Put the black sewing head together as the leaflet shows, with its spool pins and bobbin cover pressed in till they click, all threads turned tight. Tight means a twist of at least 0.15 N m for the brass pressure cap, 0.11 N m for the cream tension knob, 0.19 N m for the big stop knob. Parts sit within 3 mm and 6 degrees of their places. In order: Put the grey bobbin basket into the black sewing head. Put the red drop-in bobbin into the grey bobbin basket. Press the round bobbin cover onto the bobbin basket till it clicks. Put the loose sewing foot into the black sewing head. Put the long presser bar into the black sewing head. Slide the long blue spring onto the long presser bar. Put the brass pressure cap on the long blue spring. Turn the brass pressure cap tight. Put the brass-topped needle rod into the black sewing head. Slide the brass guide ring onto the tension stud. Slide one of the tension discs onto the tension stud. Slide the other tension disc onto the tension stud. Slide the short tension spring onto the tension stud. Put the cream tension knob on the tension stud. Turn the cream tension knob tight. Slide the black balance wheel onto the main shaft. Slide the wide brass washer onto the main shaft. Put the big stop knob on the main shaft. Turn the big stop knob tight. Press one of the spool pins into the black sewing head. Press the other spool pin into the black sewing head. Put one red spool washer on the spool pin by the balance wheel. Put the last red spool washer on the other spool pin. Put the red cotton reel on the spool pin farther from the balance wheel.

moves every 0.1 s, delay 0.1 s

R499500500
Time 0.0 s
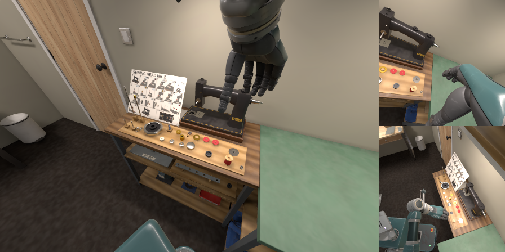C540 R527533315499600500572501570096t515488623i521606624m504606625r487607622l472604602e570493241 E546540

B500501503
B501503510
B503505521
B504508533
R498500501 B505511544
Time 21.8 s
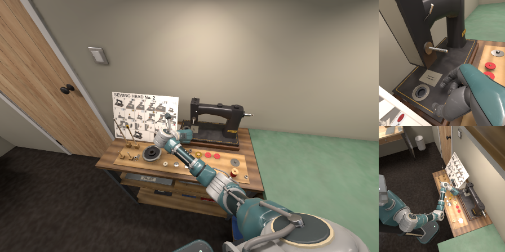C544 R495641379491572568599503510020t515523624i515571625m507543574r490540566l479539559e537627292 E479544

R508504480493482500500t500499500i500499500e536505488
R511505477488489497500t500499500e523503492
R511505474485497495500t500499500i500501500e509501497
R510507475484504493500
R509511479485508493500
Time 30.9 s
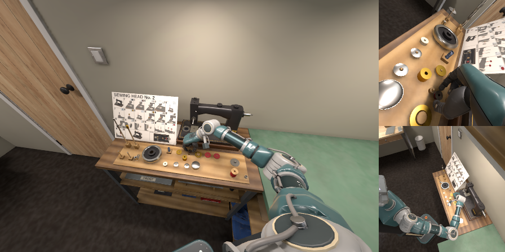C544 R501657361501600499401501515012t515528624i516565626m506543574r490540566l479539559e580602302 E479544

Rt500505500i500493500
Rt500505500i501492499
Rt500504499i501494498m500500499
Rt500506498i501492497m500500497r500500497l500500498
Rt500507498l501500497
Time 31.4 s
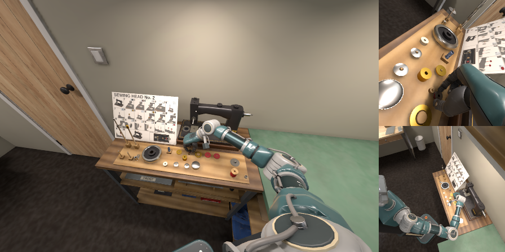C544 R501657361501600499401501515008t515530625i516561626m506543574r490540566l479539559e580602302 E479544

Ri501494498m500500497r500500497
Rt500506498m500500497r500500497l501501498
Rm500500497l500500498
hold
R499496499m500500497r500501498l500501498
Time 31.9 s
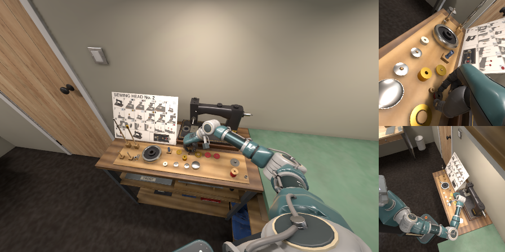C544 R501657361501600499401501515008t515530624i516561626m506544569r490540561l479540555e580602302 E479544

R500491498
R502483497501501501500
R506479494503503502500
R513482490505507505500
R519490486507510507500
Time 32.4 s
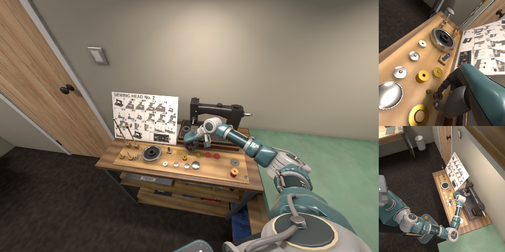C544 R503651360499600502402499518008t515530624i516561626m506544567r490541559l479541554e587599299 E479544

R522495484507512507500
R521496483507514506500
R519497484505516505500
R517498484502517504500
R514498485500518502500t501507499r500501499
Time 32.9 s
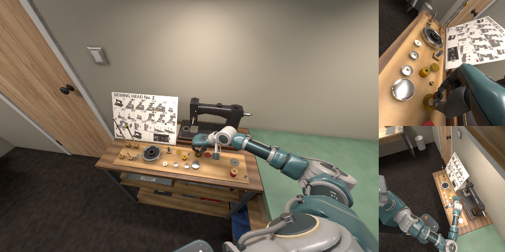C544 R513648353491599514410486540008t515530624i516561626m506544567r490541559l479541554e603591285 E479544

R512498485498518501500
R510498486497519500500
R510499487496519500500
R509498488495520499500
R508499489495520499500
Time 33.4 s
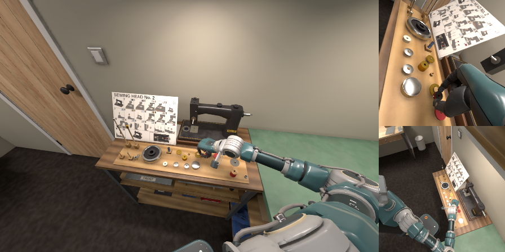C544 R520648346494599513428487568008t515530625i516561626m506544567r490542559l479541554e607590278 E479544

R506499489494519498500
R506501489493518498500
R506504490494518498500
R505509491494517498500e495512495
R504515493495513498500
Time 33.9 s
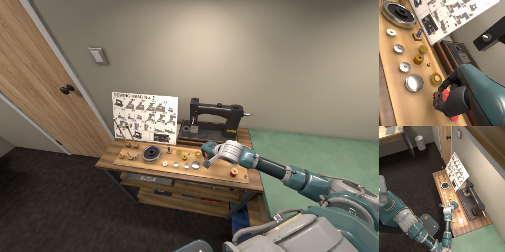C544 R524649341500600503454497589008t515530625i516561626m506544567r490542559l479541554e605597274 E479544

R503519495497508499500
R501515496499504499500
hold
hold
R499499499500500500500
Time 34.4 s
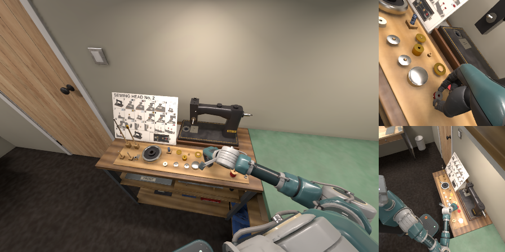C544 R525655340502600499464501593008t515530625i516561626m506544567r490542559l479541554e603601273 E479544

hold
R499501500499500500500
R499502500498500500500
R499503500498500499500
R499503501498500499500
R499503501
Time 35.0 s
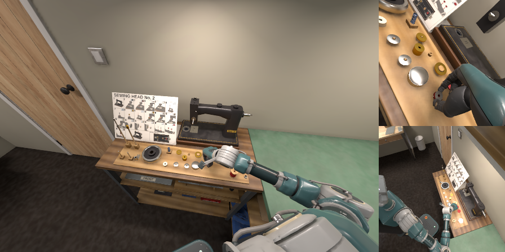C544 R525656340502600497464504593008t515530625i516561626m506544567r490542559l479541554e602602274 E479544

R499503500498500500500t501505499i500496499
Rt500502500i500499500
Rt500499500i500501500
Rt500499500i500501500
Rt500498500i500502500
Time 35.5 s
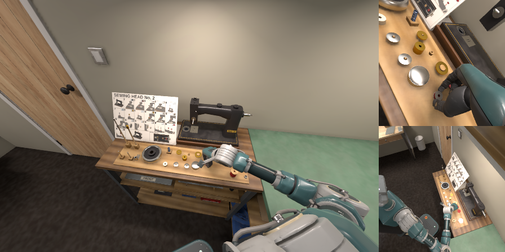C544 R525657340502600495464506593009t516529625i516562626m506544567r490542559l479541554e602602274 E479544

Rt500498500i500502500
Rt500495500i500506500m500500501r500500501l500500501
Rt500495500i500507500m500500502r500500503
Rm500501504r500500504l500500503
Ri499503499m500501504l500500502
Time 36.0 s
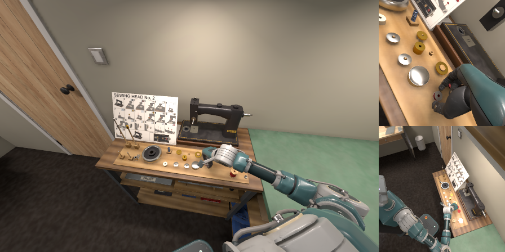C544 R525657340502600495464506593018t515523625i516569626m506544568r490542561l478541555e602602274 E479544

Rm500500502
Rm500500502r500500502l500500502
Rm500500502
hold
Rm500500502r500499501l500499501
hold
Rm500499501r500499501
R500498499l501499501
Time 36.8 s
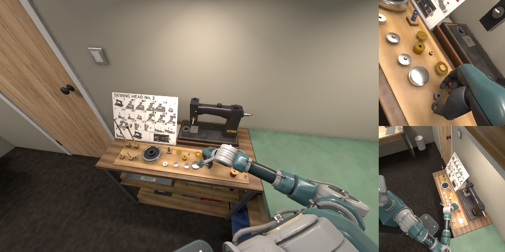C544 R525657340502600495464506593020t515522625i515571625m507544574r490541565l478540559e602602274 E479544

R500489499500501500500
R500480499501502502500r500500501
R500480499501505507500
R502487498502508511500
R502493497502510514500
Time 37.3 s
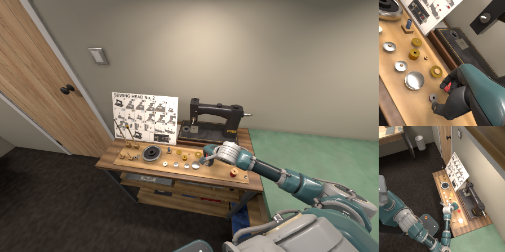C544 R525650340493600496470502595020t515522625i515571625m507543574r490540566l479539560e605599273 E479544

R502497497502511515500
R502499498502512516500
R502500498502512516500
R502499498502512516500
R502499498502513515500
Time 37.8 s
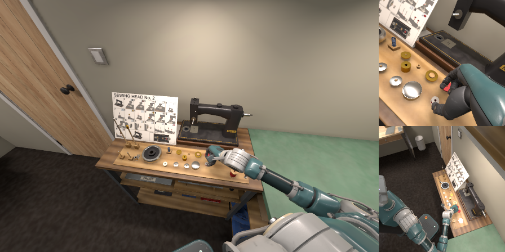C544 R525649340466594504492493599020t515522625i515571625m507543574r490540566l479539560e607602260 E479544

R502499498502514515500
R502499497502514515500
R502498497501514514500
R501498497501515514500
R501497498500516513500
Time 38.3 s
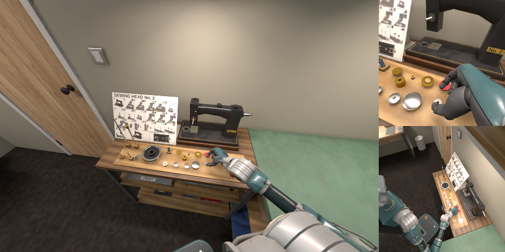C544 R526648340446582518519492598020t515522625i515571625m507543574r490540566l479539560e599613243 E479544

R501497497499516512500
R501498498499516511500
R500502498498516510500e470521477
R499512498498513507500
R499519499499508505500
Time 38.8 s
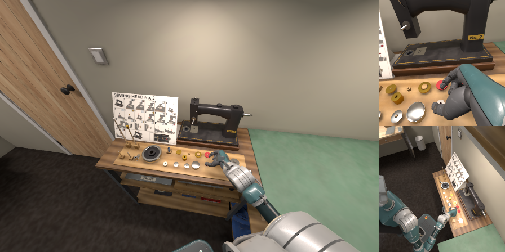C544 R526649340439572532546500589020t515522625i515571625m507543574r490540566l479539560e585624230 E479544

R499516499
hold
hold
R499500499
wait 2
R499500500
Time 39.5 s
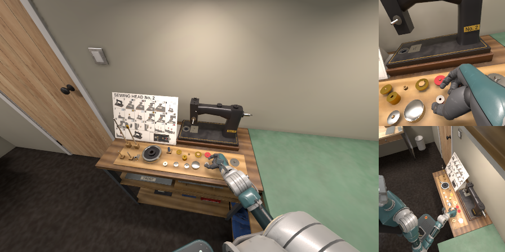C544 R526653339438571534548501588020t515522625i515571625m507543574r490540566l479539560e581625228 E479544

R499500501
hold
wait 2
R500505499t499503499
R499510498t500508498i501496499m500500498r500500498l500500499
R499512498t500501500i500499501m499500500r499500500l500501500
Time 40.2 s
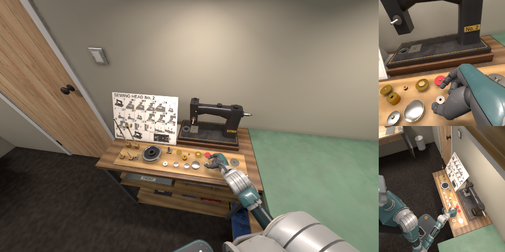C544 R526654339438571533548501588018t515524624i515571625m507543574r490540566l479539560e581626228 E479544

R499509499t500501500i500499500l500501500
R499506499t500503500i500497500m500500498r500500498l500500498
R499504499t500504500i500496500m500501501r501500500l500499500
Ri500496500r500500501
Rt500503500i500496500
